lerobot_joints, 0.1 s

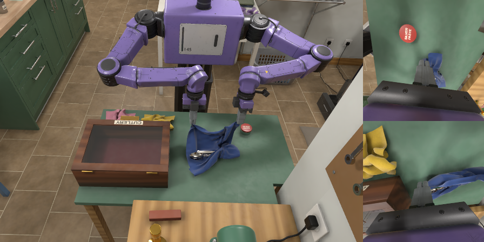R joints 73 31 93 122 -80 -113 127, 393 -33 116, 21 0 -98, 0 100 1, 2. L joints 74 61 95 134 -79 -104 17, 395 175 126, 17 0 -99, 98 2 17, 2. Torso joints 832. Base. Camera 1150 -117 931, -68 3 -73, 0 100 4
{"right_j1.pos": 73.2, "right_j2.pos": 30.7, "right_j3.pos": 92.7, "right_j4.pos": 121.9, "right_j5.pos": -80.4, "right_j6.pos": -112.9, "right_j7.pos": 127.3, "right_grip.pos": 2, "left_j1.pos": 73.9, "left_j2.pos": 60.8, "left_j3.pos": 95.1, "left_j4.pos": 133.6, "left_j5.pos": -78.8, "left_j6.pos": -103.9, "left_j7.pos": 16.9, "left_grip.pos": 2, "t1.pos": 832.4, "forward.pos": 0.0, "left.pos": 0.0, "turn_left.pos": 0.0}

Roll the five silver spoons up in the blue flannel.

{"right_j1.pos": 73.2, "right_j2.pos": 30.7, "right_j3.pos": 92.4, "right_j4.pos": 122.4, "right_j5.pos": -80.6, "right_j6.pos": -112.8, "right_j7.pos": 127.8, "right_grip.pos": 0, "left_j1.pos": 73.9, "left_j2.pos": 61.2, "left_j3.pos": 94.5, "left_j4.pos": 135.1, "left_j5.pos": -79.3, "left_j6.pos": -104.0, "left_j7.pos": 18.0, "left_grip.pos": 3, "t1.pos": 832.4, "forward.pos": 0.0, "left.pos": 0.0, "turn_left.pos": 0.0}
